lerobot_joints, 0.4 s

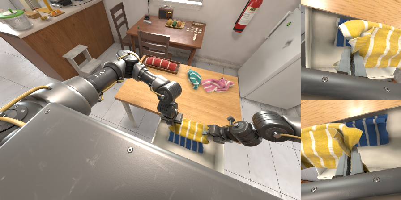R joints 88 47 -125 132 -41 -26 -20, 371 -217 923, 12 31 -94, 3 -95 -31, 4. L joints 75 6 -102 116 -68 -31 13, 369 -31 923, 12 -31 -94, -2 -95 31, 4. Torso joints 839. Base. Camera 115 25 1521, 50 20 -84, 37 -93 0
{"right_j1.pos": 87.9, "right_j2.pos": 46.7, "right_j3.pos": -124.5, "right_j4.pos": 131.7, "right_j5.pos": -41.2, "right_j6.pos": -26.5, "right_j7.pos": -20.2, "right_grip.pos": 4, "left_j1.pos": 74.9, "left_j2.pos": 6.0, "left_j3.pos": -101.5, "left_j4.pos": 116.0, "left_j5.pos": -68.4, "left_j6.pos": -31.4, "left_j7.pos": 13.5, "left_grip.pos": 4, "t1.pos": 839.5, "forward.pos": 0.0, "left.pos": 0.0, "turn_left.pos": 0.0}

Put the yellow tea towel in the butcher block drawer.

{"right_j1.pos": 79.4, "right_j2.pos": 55.1, "right_j3.pos": -122.0, "right_j4.pos": 131.7, "right_j5.pos": -36.9, "right_j6.pos": -31.9, "right_j7.pos": -32.7, "right_grip.pos": 0, "left_j1.pos": 72.0, "left_j2.pos": -0.1, "left_j3.pos": -105.4, "left_j4.pos": 112.5, "left_j5.pos": -67.2, "left_j6.pos": -38.1, "left_j7.pos": 15.6, "left_grip.pos": 0, "t1.pos": 838.1, "forward.pos": -0.1, "left.pos": 0.0, "turn_left.pos": 0.0}
